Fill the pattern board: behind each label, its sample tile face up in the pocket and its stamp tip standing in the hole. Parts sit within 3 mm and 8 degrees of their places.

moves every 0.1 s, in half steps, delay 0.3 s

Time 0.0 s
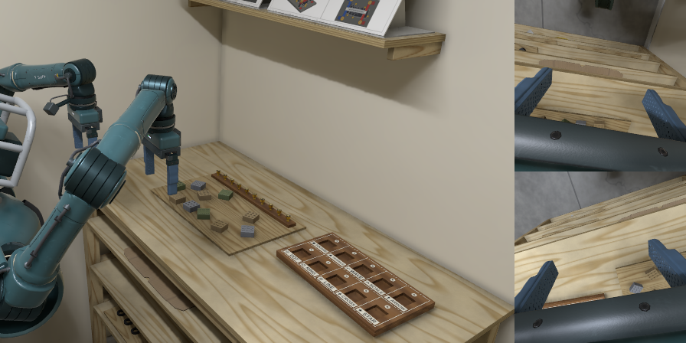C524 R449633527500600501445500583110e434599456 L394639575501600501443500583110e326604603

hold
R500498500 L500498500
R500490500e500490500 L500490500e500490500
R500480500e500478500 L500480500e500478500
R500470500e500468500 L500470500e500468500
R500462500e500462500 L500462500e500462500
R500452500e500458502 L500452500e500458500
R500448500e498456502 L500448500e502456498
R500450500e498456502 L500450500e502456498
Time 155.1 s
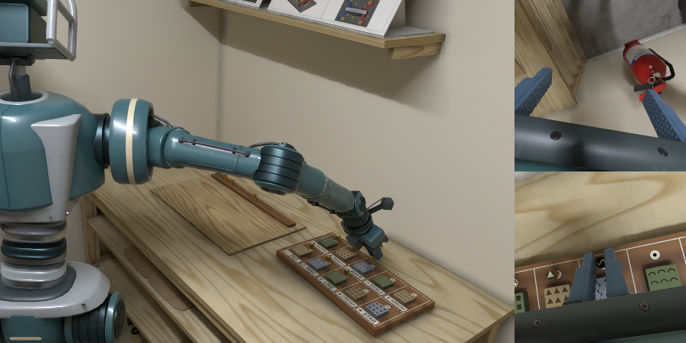C524 R586687546548582532555500416012e513602483 L342580575500600501400500493110e284545531

R500504500
hold
R500506500
R500508500
hold
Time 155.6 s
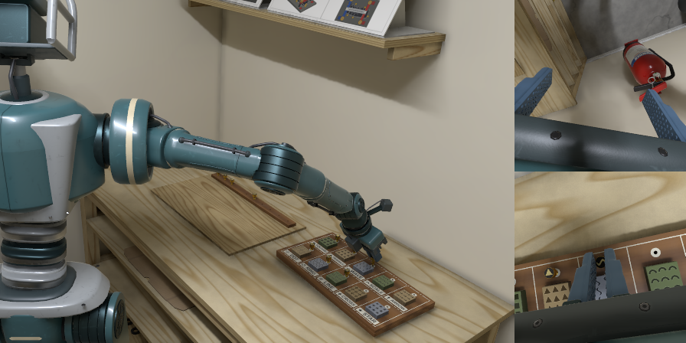C524 R585688545548582532555500416012e513602483 L342580575500600501400500493110e284545531

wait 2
R500502500
R500504500
R500504500
R500504500500500500512
hold
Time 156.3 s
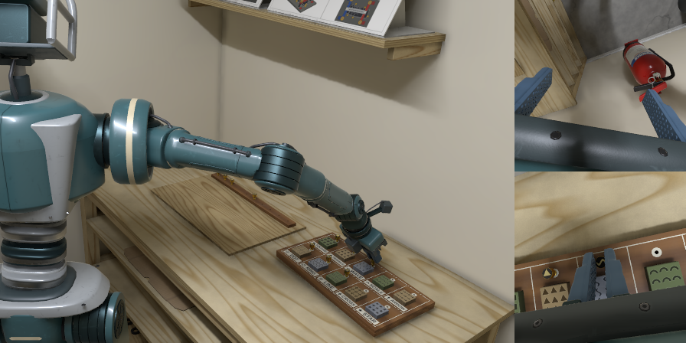C524 R585689545548582532555500416012e513603484 L342580575500600501400500493110e284545531

hold
hold
hold
hold
R498486500
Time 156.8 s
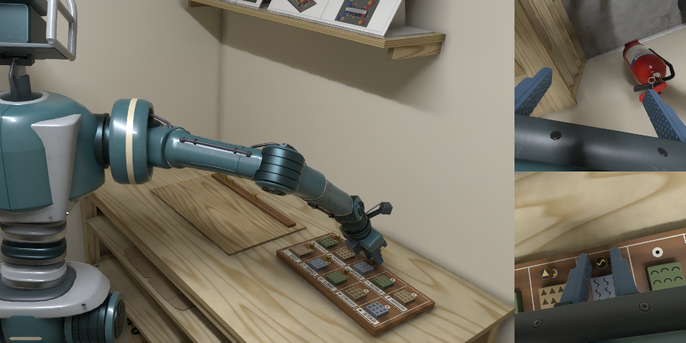C524 R585690546548582532555500416024e514603484 L342580575500600501400500493110e284545531

R496470504
R484460520498498500500
R470462538498496500500
R451466561500496502500
R439474575500496502500e504496510
R431480585500494502500e508504518
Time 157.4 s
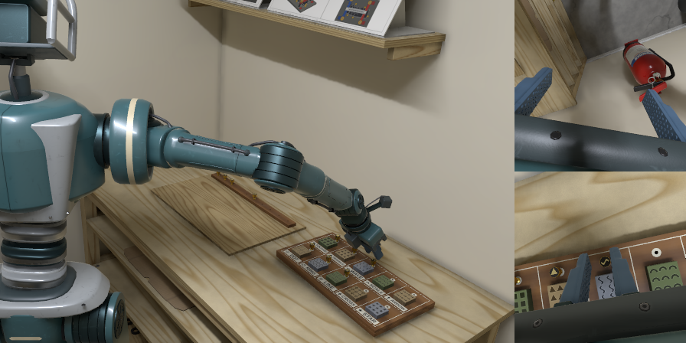C524 R584685547548582532555500417024e513601483 L342580575500600501400500493110e284545531

R427484589498494500500e512510526
R425488591498494502500
R427490591500494502500
R425494589500492502500
R425494589
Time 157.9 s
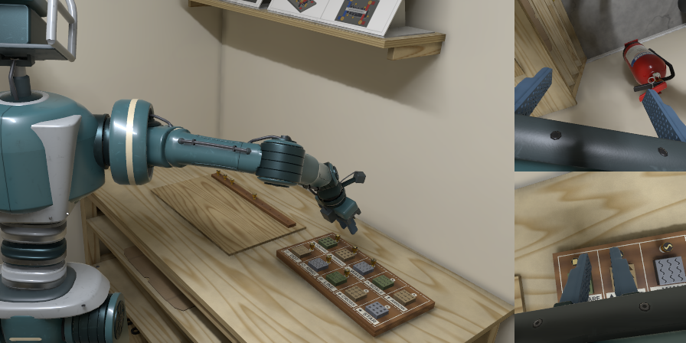C524 R568678566546583533559500419024e514600486 L342580575500600501400500493110e284545531

R425496589498494502500
R425498591498492502500
R427498591
R427500589500494500500
R427500589500494502500
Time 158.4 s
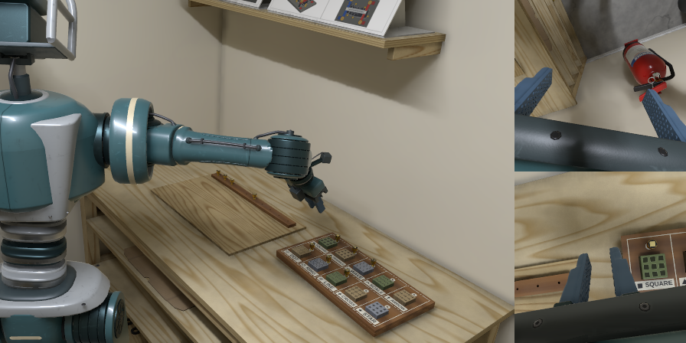C524 R548676590543584535563500422024e519602501 L342580575500600501400500493110e284545531

R425502589498492502500
R427502589498494502500
R425502591500494500500
R427504589500494500500
R425504591498494502500e469506596
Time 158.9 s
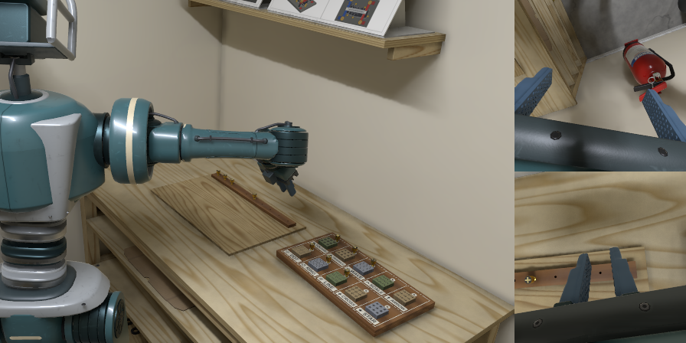C524 R529676613539584536568500426024e519605523 L342580575500600501400500493110e284545531

R427506589498494502500
R427504591500492500500
R425508589500492500500
R425508591500494502500
R427510589500494502500
